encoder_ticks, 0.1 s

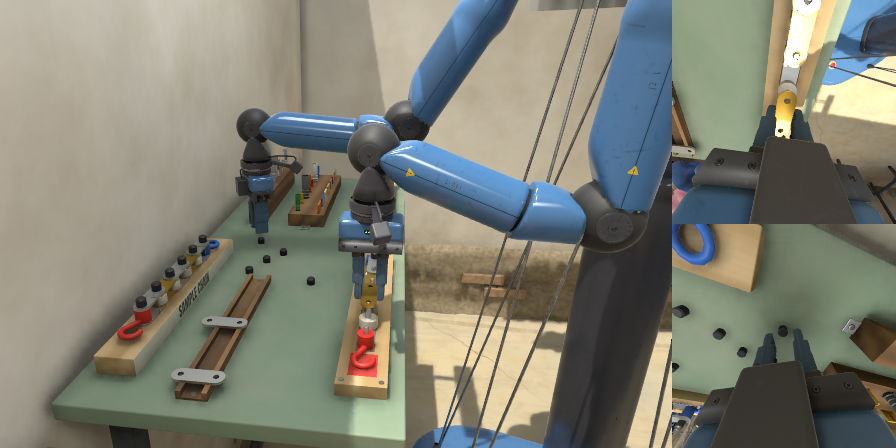R joints 7 23 72 0 -95 -23, 574 -280 44, 0 0 -100, 27 -96 0, 27. L joints -21 -3 112 0 -109 -83, 389 97 74, 0 0 -100, -97 23 0, 24. Torso joints 779. Base. Camera 522 777 452, -11 -93 -36, -99 11 1
2133,2315,2865,2048,965,1782,27,1810,2016,3321,2049,806,1108,24,779,0,0,2048

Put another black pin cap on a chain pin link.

2132,2314,2857,2048,973,1783,27,1810,2016,3319,2049,808,1109,0,779,0,0,2048
